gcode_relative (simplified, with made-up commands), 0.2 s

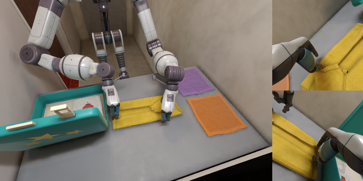R 694 -97 40, 23 -7 -97, 97 -6 24, 22, tips 22 29 153, 23 88 154, 9 54 92. L 801 160 45, 9 -4 -100, -91 41 -9, 22, tips 21 -29 153, 22 -88 155, 9 -55 93. Base. Camera 1086 -107 690, -61 21 -76, 31 95 2

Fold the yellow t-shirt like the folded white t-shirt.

T1 G91 G1 X7.5 Y0.3 Z3.5 A0.0 B0.0 C0.0 S21.8
T2 G91 G1 X7.6 Y-0.8 Z4.3 A0.0 B0.0 C0.0 S22.2
